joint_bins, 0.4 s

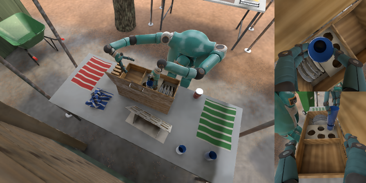R joints 34 78 -1 65 133 -112 9, 392 -445 370, 1 85 -53, 100 0 1, 126, tips 0 -75 146, 12 74 147, -12 74 147. L joints 101 5 -54 64 -110 91 -54, 475 -203 338, 26 -23 -94, -65 -76 1, 55, tips 0 38 145, 12 -35 146, -12 -34 146. Torso joints 487. Base. Camera 1111 5 1382, -43 -23 -87, -42 91 -3

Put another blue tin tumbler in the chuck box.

128 128 128 128 128 128 128 255 128 128 128 128 128 128 128 128 128 156 78 127 34 131 102 96 82 128 128 128 128 128 128 128 128 128 128 128 128 128
